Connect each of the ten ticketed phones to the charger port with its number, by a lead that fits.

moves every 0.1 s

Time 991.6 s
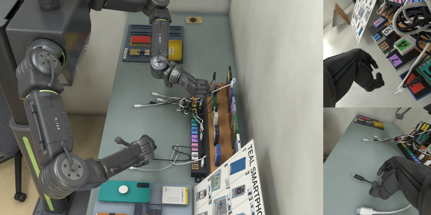C544 R482767469465591520550500587010t514524590i514555591m506537562r492534556l483533550e442694391 L547726506598514513487500599006t514474590i515447592m505463562r491466555l482468550e495691593

hold
R499500501
L499499501
hold
R498500501
R492500504500499500500t500502499i500497499r500500499
R484501507t500501500i500499500r500499500
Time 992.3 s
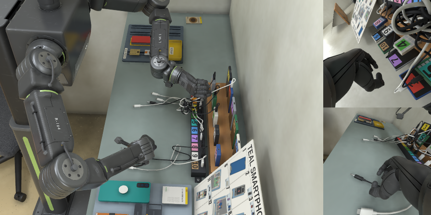C544 R481768469465591520550500587010t514524590i514555591m506537562r492534556l483533550e442694391 L547726506598514513487500599006t514474590i515447592m505463562r491466555l482468550e495691594

R477504510500498500500t500501499i500498499r500500499
R475507511500498499500t500500501i500500501r500500501
R479511509t500501500i500498500r500500499
R486513507500499500500t500500501i500500501r500500501
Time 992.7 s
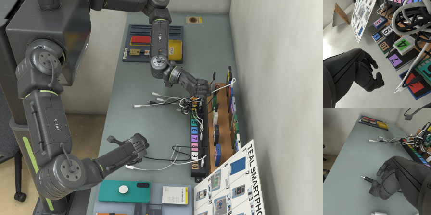C544 R475769472465592520548500588008t514525590i515554591m506537562r492534555l483533550e440695391 L546726507598514513487500599006t514474590i515447592m505463562r491466555l482468550e495691594

R493514504500499500500
R497512502i500501500
R499510501
R499507500
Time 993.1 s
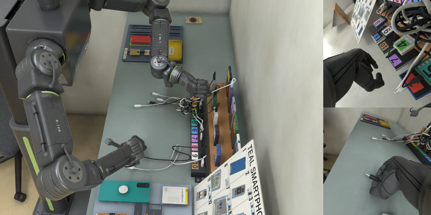C544 R472774473465591519547500588008t514525591i515554592m506537562r492534556l483533550e441697392 L547726507598515513487500599006t514474590i515447592m505463562r491466555l482468550e495691594

Rr500500499
hold
hold
Rt499504500i500495500
hold
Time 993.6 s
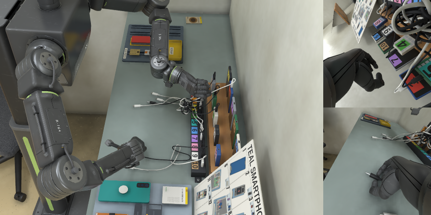C544 R472775473465592519547500588007t515526590i515553591m506537562r492534555l483533550e441698392 L546726507598514513487500599006t514474590i515447592m505463562r491466555l482468550e495691594

hold
Ri501495500
Ri501495500
Rt500500501i500499500
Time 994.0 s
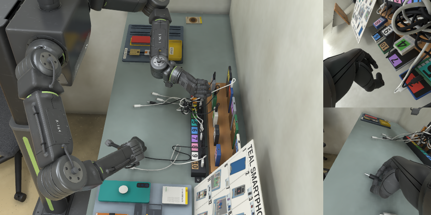C544 R472775473465592519547500588001t515529590i516548592m506537562r492534555l483533550e441698392 L546726506598514513487500599006t514474590i515447592m505463562r491466555l482468550e495691594

Rt500500499i500499499
Rt500503498i500497498m500500497r500500498l500500498
Ri501496498
Rt500505498i501495498r500500497l500500498
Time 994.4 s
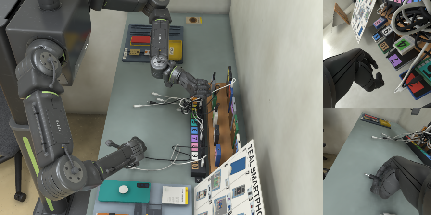C544 R473775473465592519547500588000t515529590i516547591m506537560r492534554l483533548e441698392 L547726507598514513487500599006t514474590i515447592m505463562r491466555l482468550e495691594

Rt500503499i500497499m500500497l500500498
Rt500502500i500498500r500500498l500500498
R499500501r500500498
Rr500501498l500501499
